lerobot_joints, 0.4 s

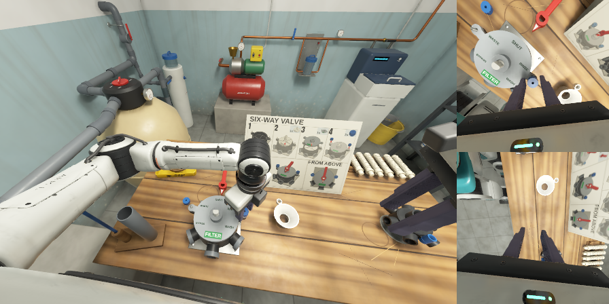R joints 117 75 -98 131 107 -99 -22, 320 -299 278, 0 0 -100, 98 -19 0, 42. L joints 68 13 -83 105 70 -97 143, 357 -6 103, 0 0 -100, 80 -59 0, 37. Torso joints 398. Base. Head 9 46. Camera 149 13 588, 69 11 -72, 16 -99 0
{"right_j1.pos": 116.5, "right_j2.pos": 74.8, "right_j3.pos": -97.8, "right_j4.pos": 130.6, "right_j5.pos": 106.8, "right_j6.pos": -99.0, "right_j7.pos": -22.3, "right_grip.pos": 33, "left_j1.pos": 68.3, "left_j2.pos": 12.9, "left_j3.pos": -82.9, "left_j4.pos": 104.9, "left_j5.pos": 70.1, "left_j6.pos": -97.4, "left_j7.pos": 142.9, "left_grip.pos": 29, "t1.pos": 397.5, "forward.pos": 0.0, "left.pos": 0.0, "turn_left.pos": 0.0, "pan.pos": 8.9, "tilt.pos": 46.1}

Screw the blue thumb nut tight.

{"right_j1.pos": 116.6, "right_j2.pos": 74.8, "right_j3.pos": -97.8, "right_j4.pos": 130.6, "right_j5.pos": 106.8, "right_j6.pos": -99.1, "right_j7.pos": -22.3, "right_grip.pos": 33, "left_j1.pos": 67.9, "left_j2.pos": 12.8, "left_j3.pos": -82.4, "left_j4.pos": 104.8, "left_j5.pos": 69.8, "left_j6.pos": -97.8, "left_j7.pos": 149.8, "left_grip.pos": 11, "t1.pos": 397.3, "forward.pos": -0.1, "left.pos": 0.2, "turn_left.pos": 0.0, "pan.pos": 9.0, "tilt.pos": 46.1}
